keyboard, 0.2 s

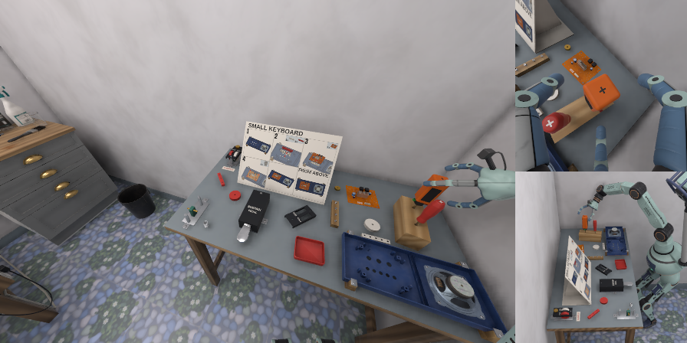R 614 407 394, -24 71 66, 97 22 12, 118, tips 0 -67 147, 58 33 146, -58 33 146. Base. Camera 617, 0 66 75, 100 0 0

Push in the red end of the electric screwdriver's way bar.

> d1 f6 w4
